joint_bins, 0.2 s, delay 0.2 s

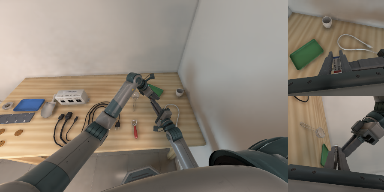R joints -19 5 -6 120 6 -15 108, 549 -188 134, 98 16 -8, 14 -35 93, 11. L joints 40 -7 -44 80 -135 84 -26, 589 -227 132, 3 -59 -81, -98 -17 8, 24. Torso joints 876. Camera 128 -19 746, 62 -15 -77, -24 -97 0

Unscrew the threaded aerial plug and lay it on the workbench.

126 118 136 128 165 127 160 51 128 128 128 128 128 128 128 0 128
